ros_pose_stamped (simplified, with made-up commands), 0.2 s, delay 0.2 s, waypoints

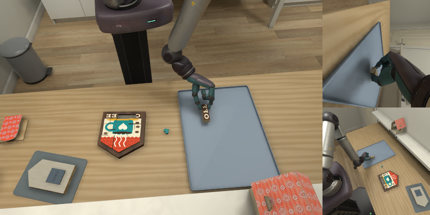R 413 237 35, 70 -8 -71, 12 99 0, 8, tips 15 30 124, 15 64 125, 7 44 68, -10 40 60, -21 40 54. Base. Camera 856 9 750, -55 7 -83, 19 98 -4
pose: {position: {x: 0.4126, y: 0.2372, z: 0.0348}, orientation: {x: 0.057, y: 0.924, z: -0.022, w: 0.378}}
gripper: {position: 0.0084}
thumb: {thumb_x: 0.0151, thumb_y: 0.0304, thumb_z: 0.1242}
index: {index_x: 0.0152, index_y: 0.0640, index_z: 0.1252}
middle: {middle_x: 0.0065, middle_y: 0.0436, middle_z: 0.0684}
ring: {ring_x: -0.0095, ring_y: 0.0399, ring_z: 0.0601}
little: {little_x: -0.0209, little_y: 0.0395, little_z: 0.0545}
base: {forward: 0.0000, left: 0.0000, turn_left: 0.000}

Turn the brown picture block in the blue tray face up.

pose: {position: {x: 0.4144, y: 0.2369, z: 0.0816}, orientation: {x: 0.173, y: 0.967, z: -0.028, w: 0.187}}
gripper: {position: 0.0000}
thumb: {thumb_x: 0.0161, thumb_y: 0.0393, thumb_z: 0.1221}
index: {index_x: 0.0164, index_y: 0.0553, index_z: 0.1230}
middle: {middle_x: 0.0065, middle_y: 0.0436, middle_z: 0.0659}
ring: {ring_x: -0.0095, ring_y: 0.0409, ring_z: 0.0576}
little: {little_x: -0.0210, little_y: 0.0406, little_z: 0.0521}
base: {forward: -0.0002, left: 0.0001, turn_left: 0.000}
